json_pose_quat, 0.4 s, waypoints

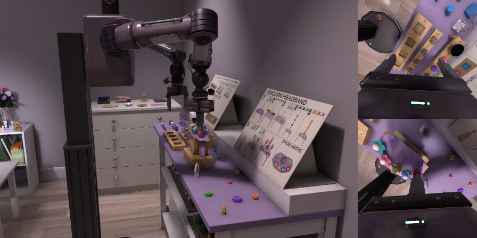R 396 -112 177, 1 0 -100, 71 -71 1, 0. L 381 305 183, 0 -1 -100, 87 50 0, 110. Base. Camera 57 -1337 514, 19 95 -23, 98 -20 -1
{"right": {"position": [0.396, -0.112, 0.177], "rotation": [0.004, 0.924, 0.383, 0.005], "gripper": 0.000}, "left": {"position": [0.381, 0.305, 0.183], "rotation": [0.003, 0.500, 0.866, -0.004], "gripper": 0.110}, "base": [0.000, 0.000, 0.000]}

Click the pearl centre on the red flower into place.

{"right": {"position": [0.398, -0.115, 0.187], "rotation": [0.002, 0.924, 0.383, 0.000]}, "left": {"position": [0.385, 0.305, 0.182], "rotation": [0.001, 0.499, 0.866, -0.004]}}
